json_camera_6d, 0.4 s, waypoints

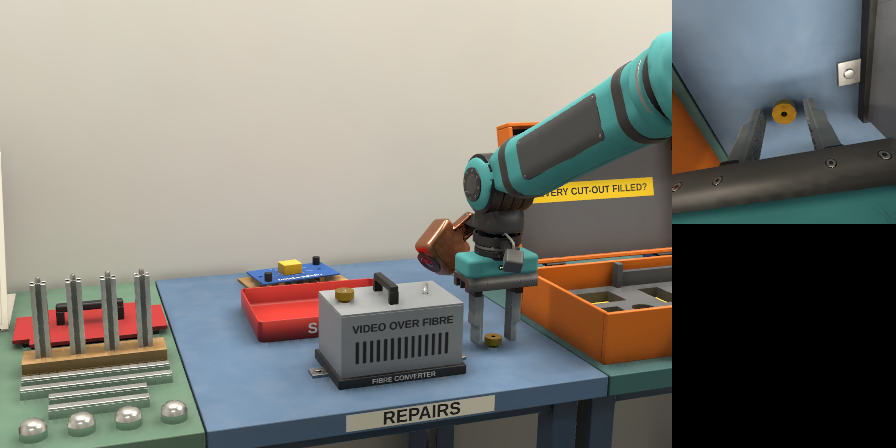R 230 159 1232, 0 97 22, -95 7 -29, 44. Camera 454, 0 -97 -23
{"arm": {"position": [0.230, 0.159, 1.232], "rotation": [0.298, 0.214, -0.930, -0.955, 0.070, -0.289], "gripper": 0.044}}

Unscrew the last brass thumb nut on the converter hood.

{"arm": {"position": [0.221, 0.075, 1.208], "rotation": [0.290, 0.215, -0.933, -0.957, 0.067, -0.282], "gripper": 0.044}}
